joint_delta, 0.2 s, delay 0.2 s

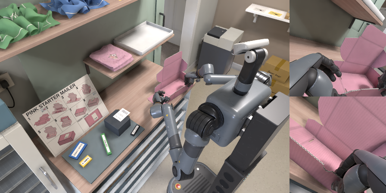R joints 3 61 -31 133 22 -66 53, 487 -215 911, 3 2 -100, 99 10 4, 0, tips 17 39 123, 24 52 125, 6 52 124, -13 51 121. L joints -11 18 -23 129 39 -46 47, 476 19 946, 3 -89 -45, -100 -3 -1, 40, tips 16 -19 123, 26 -75 125, 6 -75 124, -15 -75 121. Torso joints 683. Base. Camera -211 750 1933, 55 -44 -71, -62 -78 0

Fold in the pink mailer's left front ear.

R478526526486527540482500t504530486i499484493m500492496r500495498 L491507497449604583439501t500500500i500500500m500500500r500500500 T499 B500500500
